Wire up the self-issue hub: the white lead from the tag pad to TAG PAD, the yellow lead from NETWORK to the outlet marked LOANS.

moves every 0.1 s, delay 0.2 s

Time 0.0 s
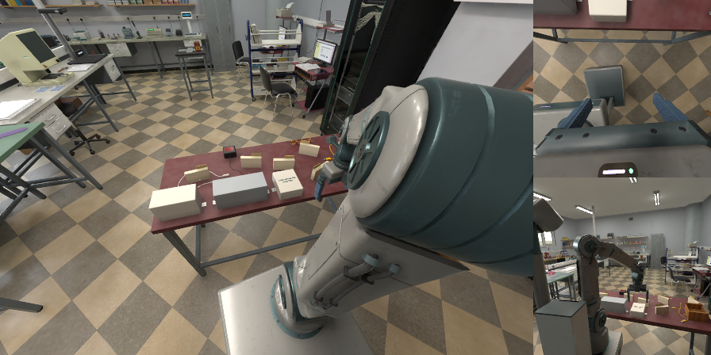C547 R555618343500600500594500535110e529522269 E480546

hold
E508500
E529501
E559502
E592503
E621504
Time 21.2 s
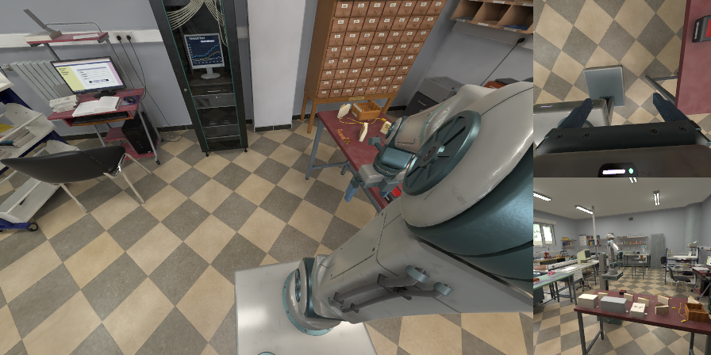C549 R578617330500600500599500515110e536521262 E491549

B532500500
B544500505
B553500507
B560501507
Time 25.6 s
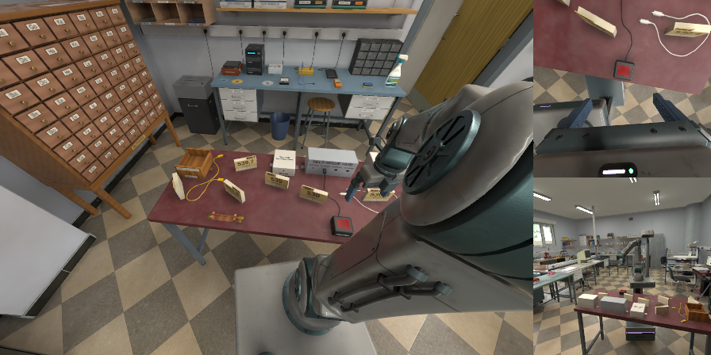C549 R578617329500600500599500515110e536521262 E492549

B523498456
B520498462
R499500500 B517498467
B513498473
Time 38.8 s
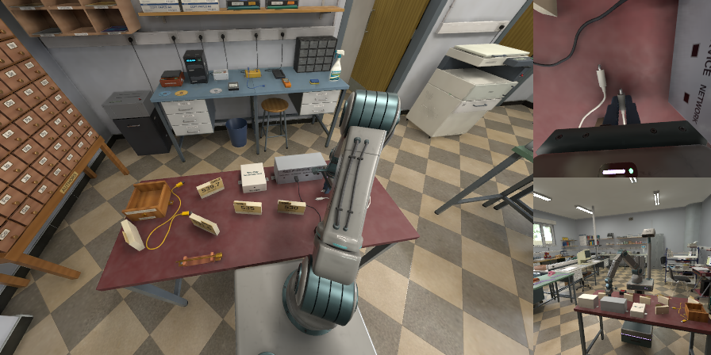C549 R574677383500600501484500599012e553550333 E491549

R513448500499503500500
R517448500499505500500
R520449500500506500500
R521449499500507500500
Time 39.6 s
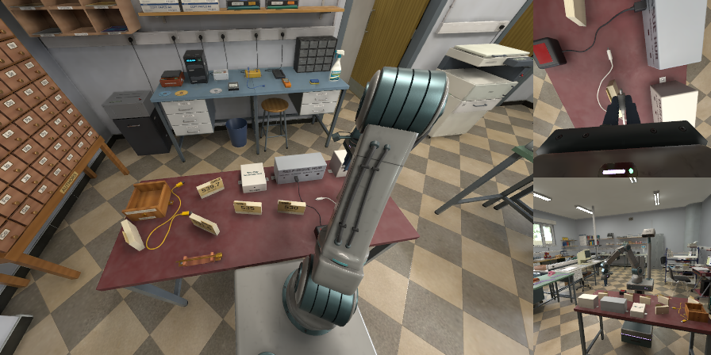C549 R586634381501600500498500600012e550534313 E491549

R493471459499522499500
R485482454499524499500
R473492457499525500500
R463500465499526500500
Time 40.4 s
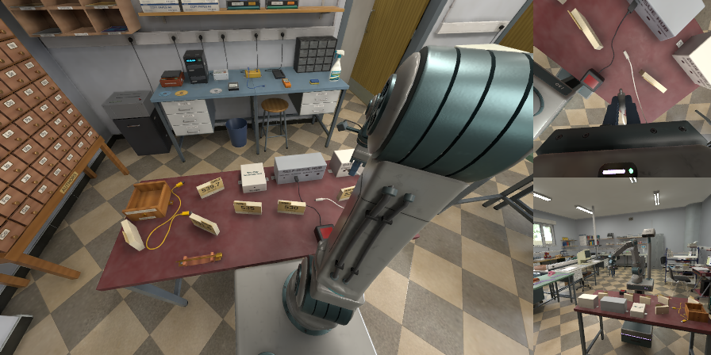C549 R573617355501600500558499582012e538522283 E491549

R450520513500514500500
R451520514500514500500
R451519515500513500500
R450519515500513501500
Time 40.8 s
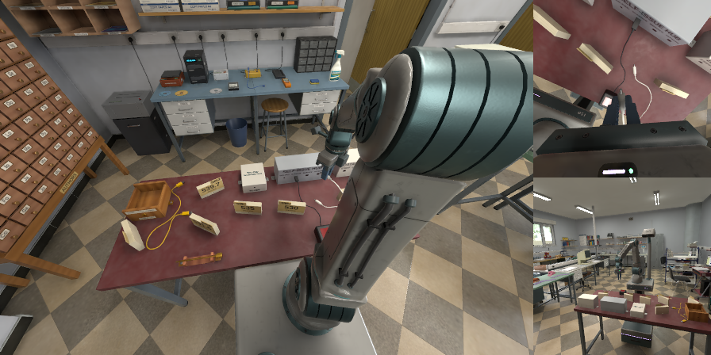C549 R552624357502600499575499566012e535522284 E491549

R450519514500513501500
R451520514500513500500
R451520514500513500500
R451520515500514500500
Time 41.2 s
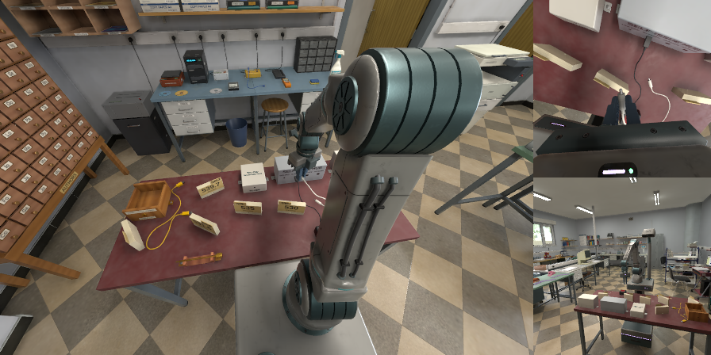C549 R530633364501600498586500550012e531524293 E491549

R451519515500514500500
R452519514500513500500
R455518513500512501500
R461516511500510501500
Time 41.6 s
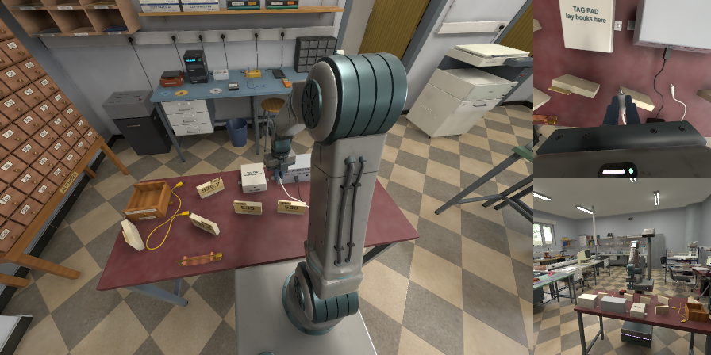C549 R510641370501600498595499532012e524528304 E491549

R472511508500508500500
R482507505500505500500
R492503502
hold
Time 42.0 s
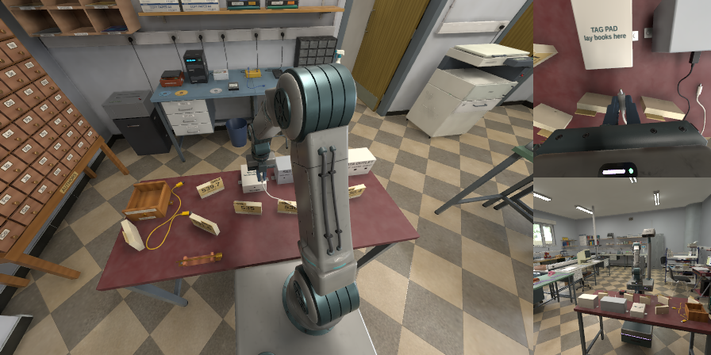C549 R493648374501600497598500518012e516534313 E491549

hold
hold
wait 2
R498504501
R496509501
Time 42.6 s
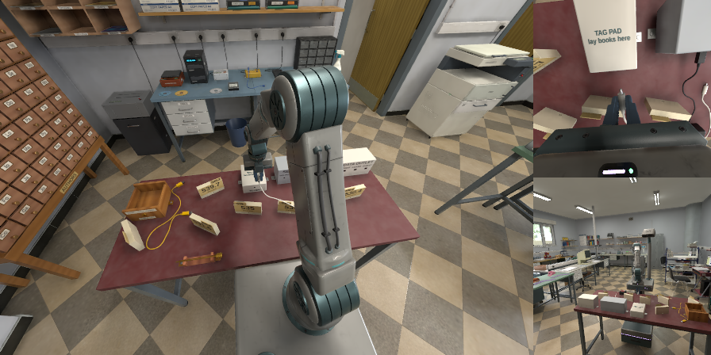C549 R491648375500600497599500516012e515534314 E491549

R492519502501501500500
R490527503
R490532503
R494534502501500500500
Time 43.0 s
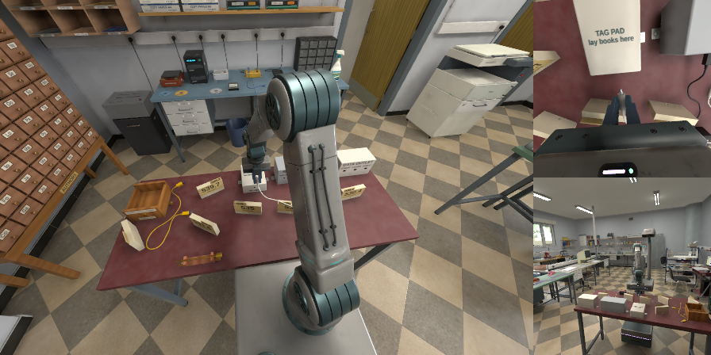C549 R489654376500600498599500515012e513536316 E491549

R498534501
R500531500
R500523500
R500514500
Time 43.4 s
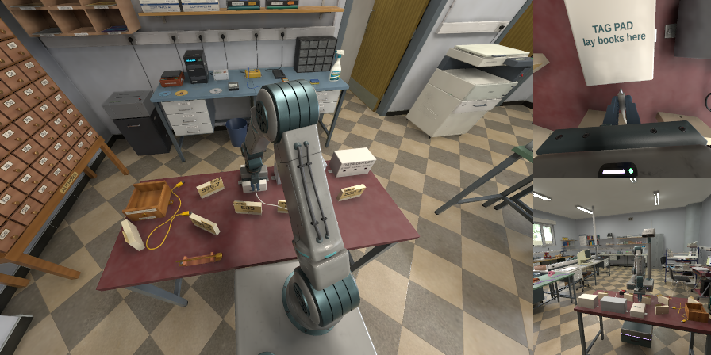C549 R486668377501600499599500515012e509543324 E491549

R500506500
hold
R500500500
hold
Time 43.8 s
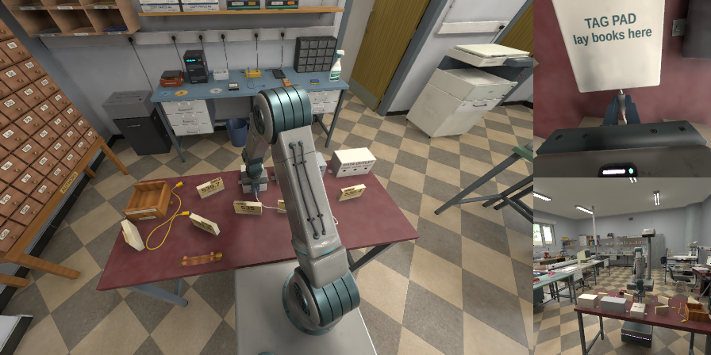C549 R486674377500600499599500515012e507546328 E491549

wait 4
R499500501
R498501503
R498501504499500500500
R499500505
R499500507
R499500508501500500500
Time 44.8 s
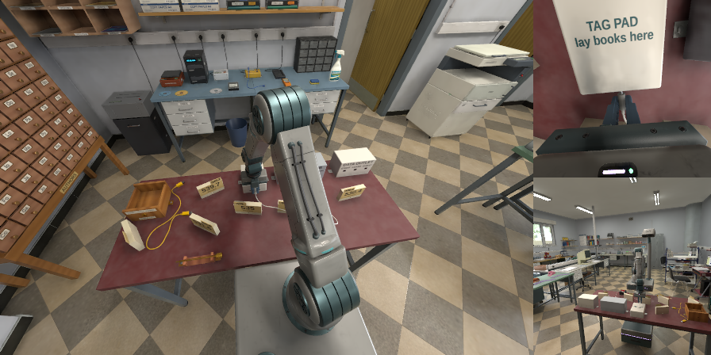C549 R486674378501600498599500515012e507547329 E491549

R499500511503500501500
R498499511
hold
R499499507
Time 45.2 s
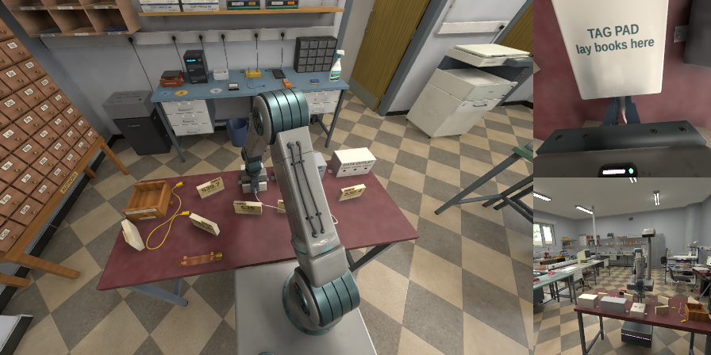C549 R486674380501600498599500515012e507548330 E491549

hold
hold
R499499508
R499499509
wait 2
R499499507
R499499505502500500500
R500499503501500500500
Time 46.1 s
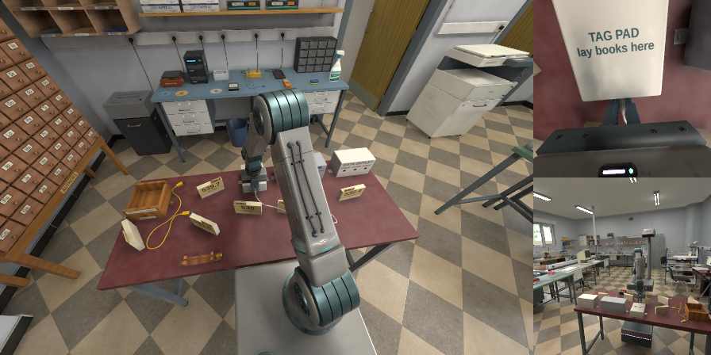C549 R485674381500600498599500515012e507549331 E491549

R500499501500500500515
hold
hold
hold
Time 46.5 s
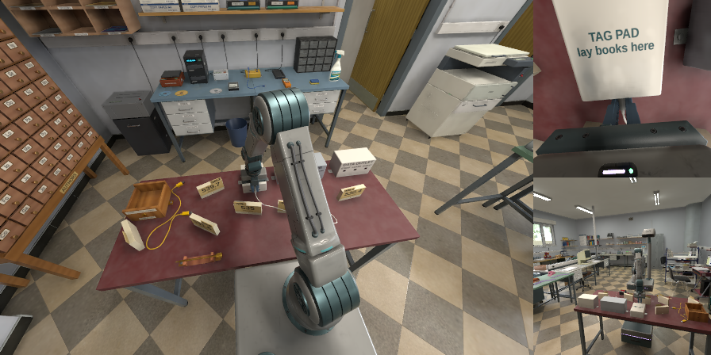C549 R485674380501600498599500516014e507549330 E491549

R500499500
R500494499
R500487499
R500474499
R501462499
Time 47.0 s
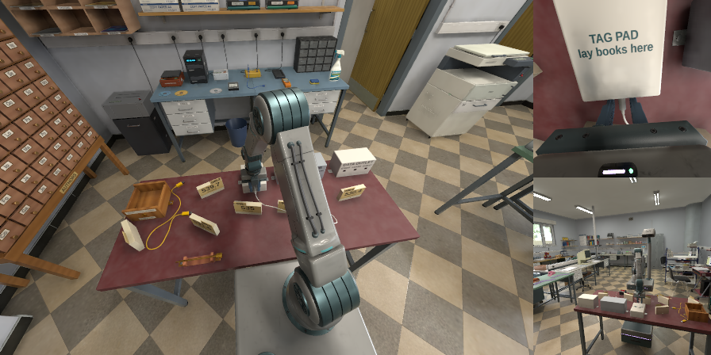C549 R485673380501600498599500515027e507548329 E491549

R503454499
R507453499500500500504
R518461498
R531473496
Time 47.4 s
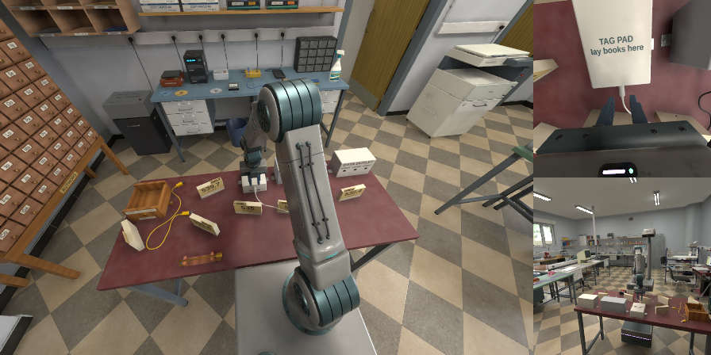C549 R486659380501600498599500515027e510541322 E491549

R543486495
R550495495500500500500
R552499494
R553499494
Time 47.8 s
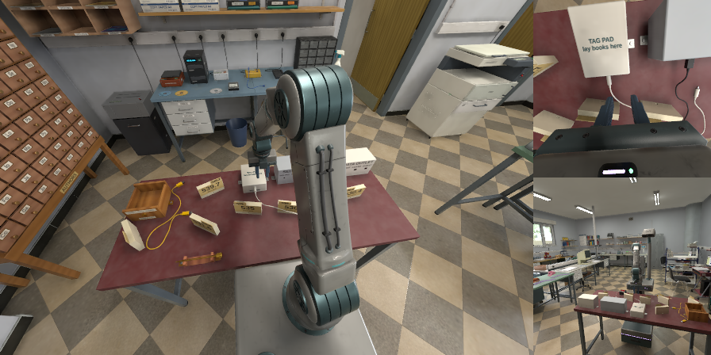C549 R498646378500600498599500515031e518534314 E491549

R553499494
R553499495501500500500
R553500495
R553501494
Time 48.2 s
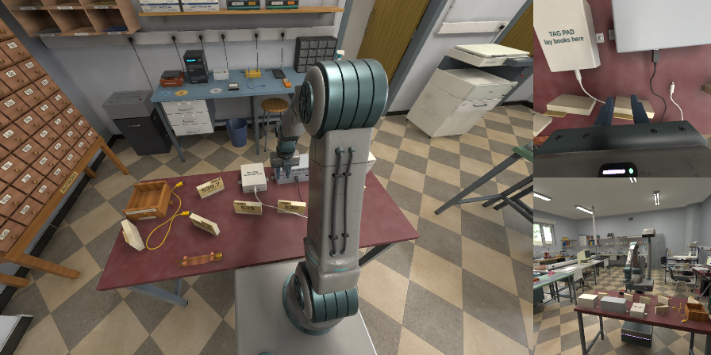C549 R520646376500600499599500515031e527531311 E491549

R552505494
R550509495
R545515495500500500500
R538518496
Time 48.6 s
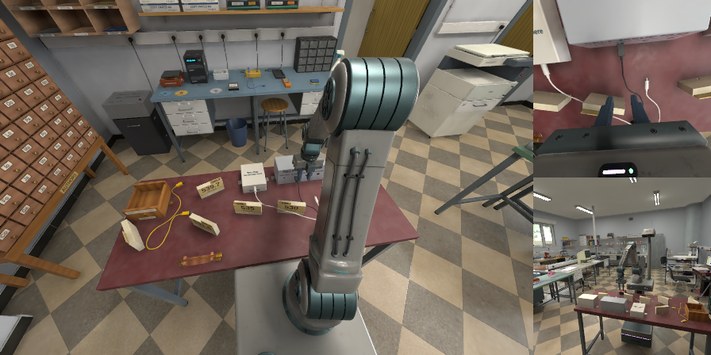C549 R542647374500600499599500515031e535530309 E491549

R527516497
R516511498
R506505499
hold
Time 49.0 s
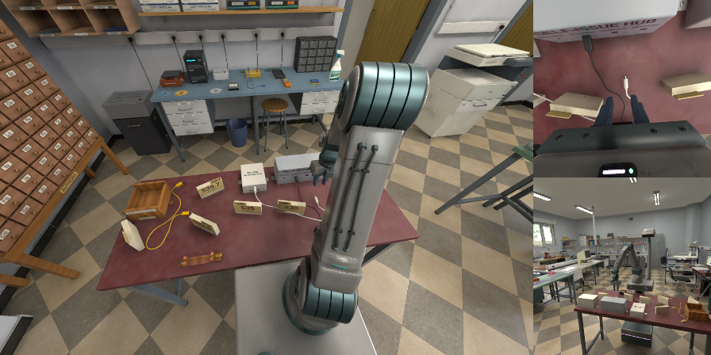C549 R559653372500600499599500516031e541533313 E491549

R500500500
hold
R500501500
R500505500
R500512499
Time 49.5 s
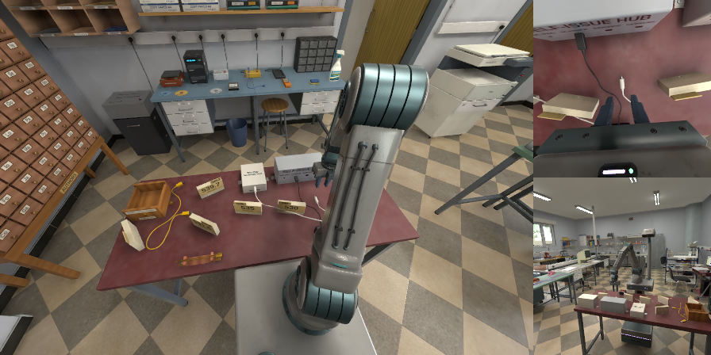C549 R560655372500600499599500515031e542533314 E491549

R500524498501500500500
R500535498
R500542498
R501543499
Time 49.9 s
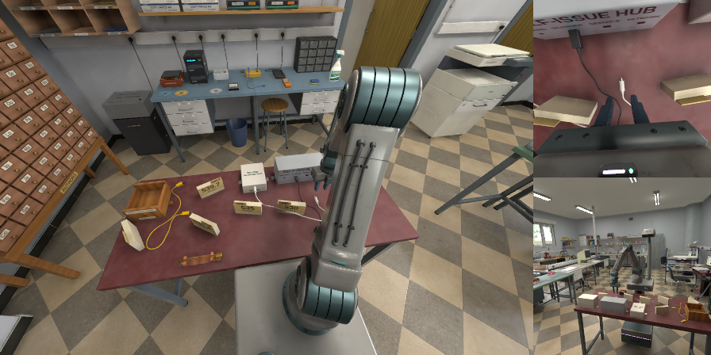C549 R560662371500600500599500516031e543535317 E491549

R501536499
R500527500
R499518500
R500512500
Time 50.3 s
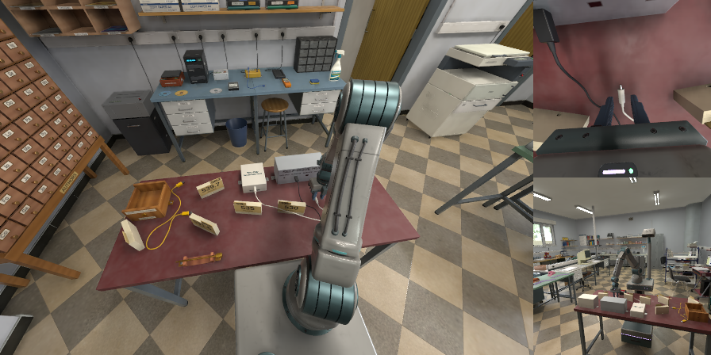C549 R561679371500600500599500516031e546544328 E491549

R500506500
hold
hold
R500500500500500500470
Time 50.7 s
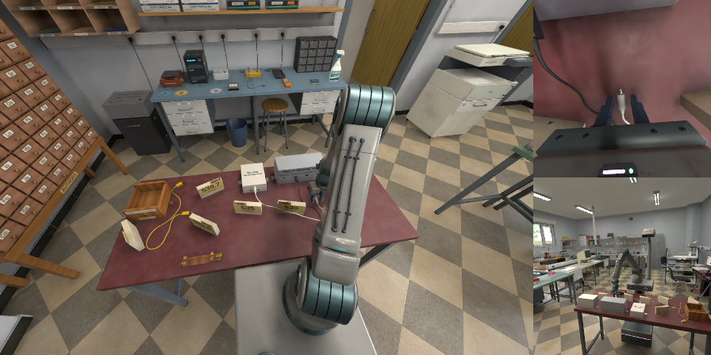C549 R561683371500600500599500516031e548547332 E491549

hold
hold
hold
hold
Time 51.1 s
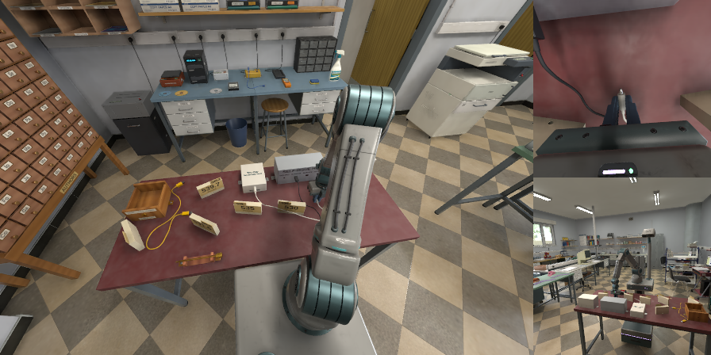C549 R561683371500600500599500516012e548547332 E491549

hold
R500494500
R500487500
R499474501e490485485
R496465502
R487461506
R477465510
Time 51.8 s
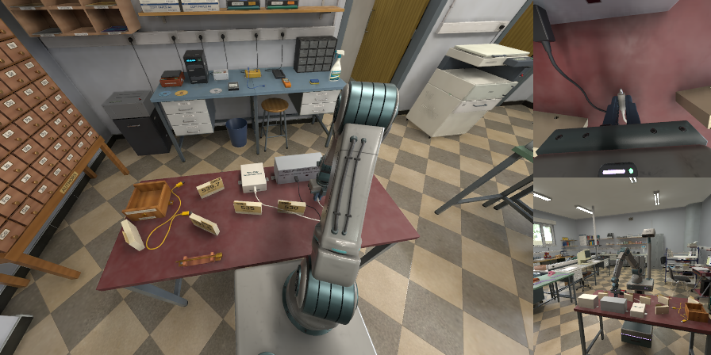C549 R560677371500600500599500516012e546544328 E491549

R466476516499500500500
R458487519
R454495521
R454499521
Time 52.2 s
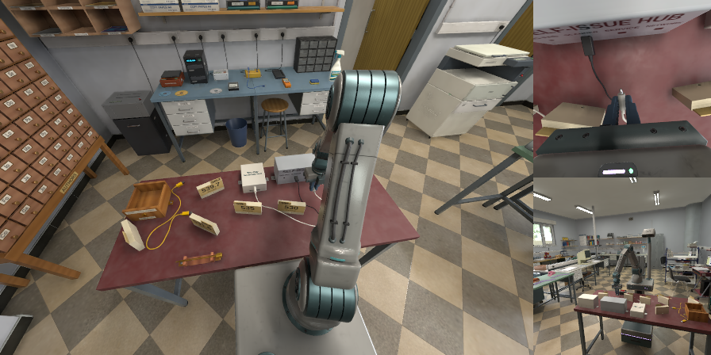C549 R551663375500600500599500515012e538537321 E491549

R457500520
R462501517499500500500
R472500512
R483500507
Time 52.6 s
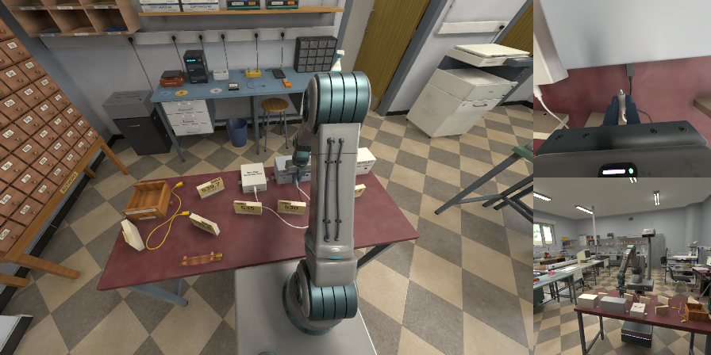C549 R532662384500600500599500515012e529540324 E491549

R493499503
hold
R500500500
hold
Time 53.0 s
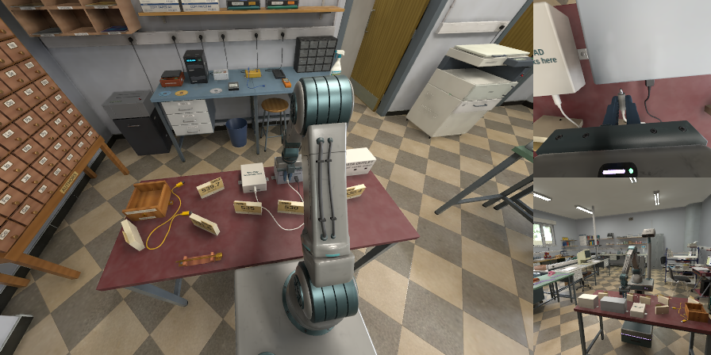C549 R524662387500600499599500515012e524541326 E491549

R500501500
R500504501
R500509503501500500500
R500517505
R499522506501500500500
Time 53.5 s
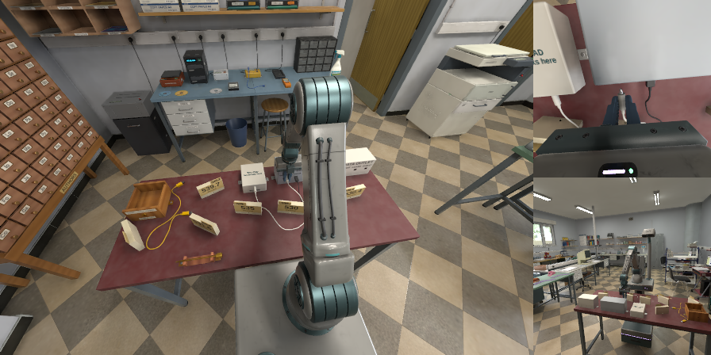C549 R524663388500600499599500515012e524542327 E491549

R499519505501500500500
R499513503
R500506501
R500502501
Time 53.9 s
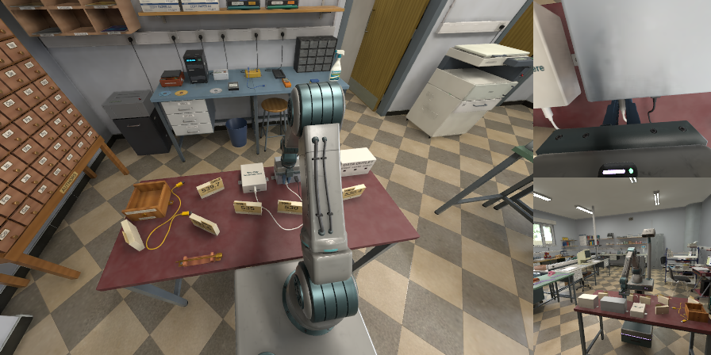C549 R523671390500600500599500515012e524546332 E491549

hold
hold
R499499501
R499499503
R499500504
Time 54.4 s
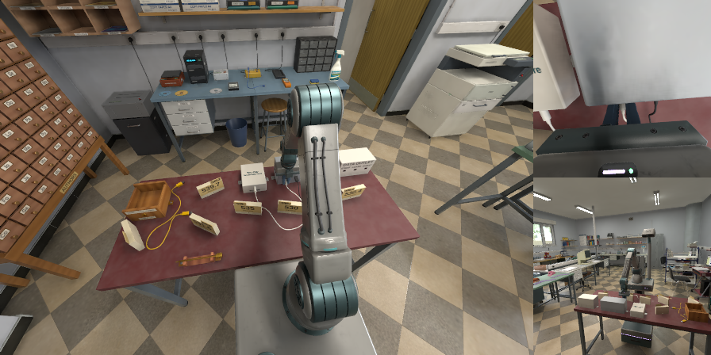C549 R523672390500600501599500515012e524547333 E491549

R499500505
R499500507501500500500
R498500508
R498500510502500500500
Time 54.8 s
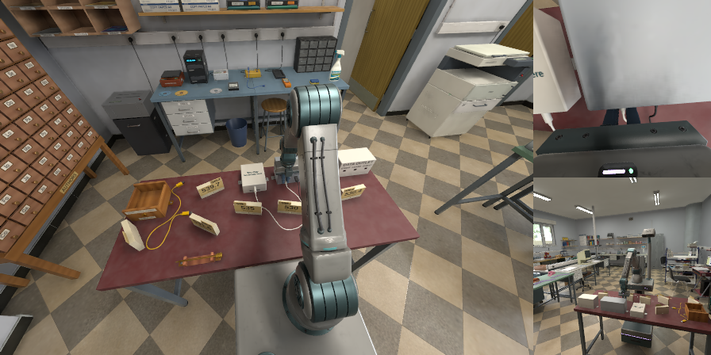C549 R523672392500600500599500515012e524548334 E491549

R498500510
R498500509
hold
hold
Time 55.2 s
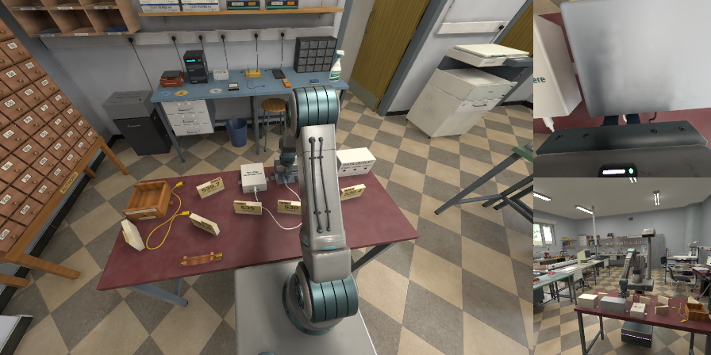C549 R522672394500600501599499515012e523549335 E491549

R499500508503500500500
R498500509
hold
hold
R499500507
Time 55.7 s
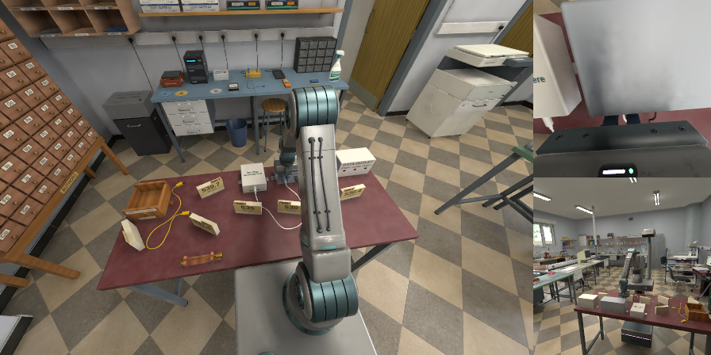C549 R522672394501600501599499515012e523549336 E491549

R499500505501500501500
R499499503
R499499501501500500515
hold
R500500500500500500500
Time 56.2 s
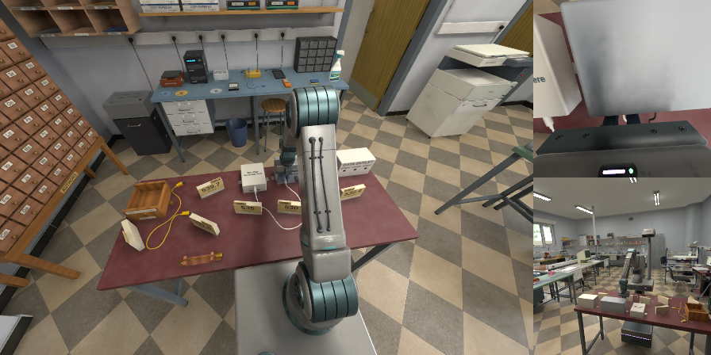C549 R522672394500600500599500515012e523549335 E491549

hold
R500499500
R499493500
R500486499
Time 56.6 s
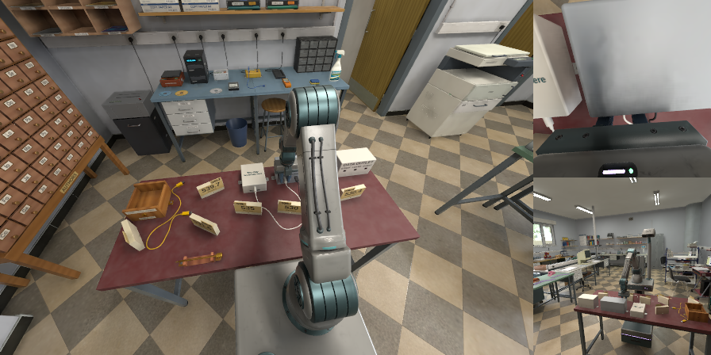C549 R523672394501600501599499515027e523549335 E491549

R501474499
R500463499
R496455498500501500500
R490456495500504500507
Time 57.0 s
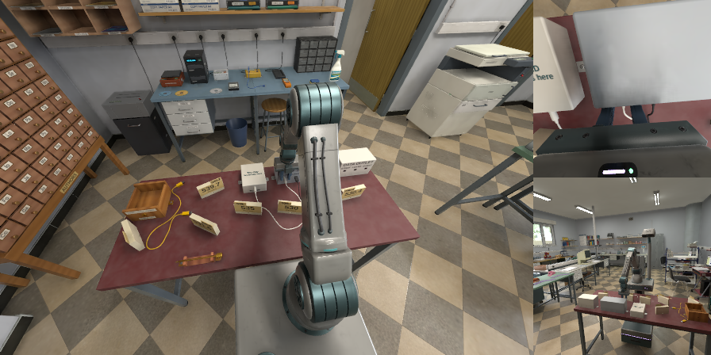C549 R523666393501600501599499515027e524546331 E491549

R478467491500509500500
R466480487500513500500
R456491485499516500500
R452497483499519500500
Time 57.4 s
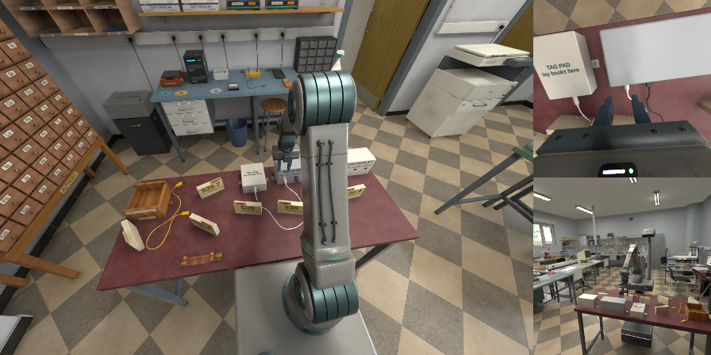C549 R518649391500600501600500509034e522538321 E491549

R450500482500520500500
R450500482500520500500
R450499482500519500500
R450500482500519500500
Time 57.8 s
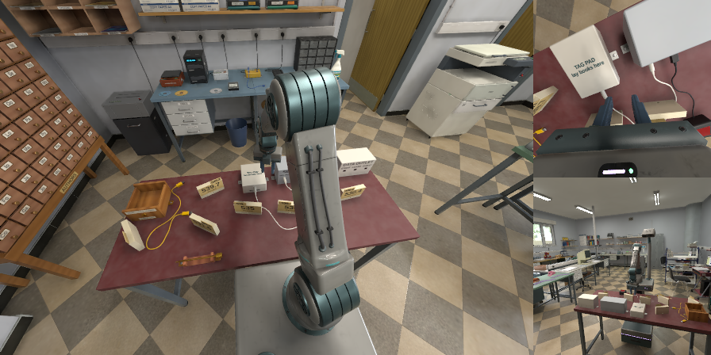C549 R498646384501600501599500483034e513536315 E491549

R450500482500520500500
R450500482500520500500
R450500482500520500500
R450500482500520500500
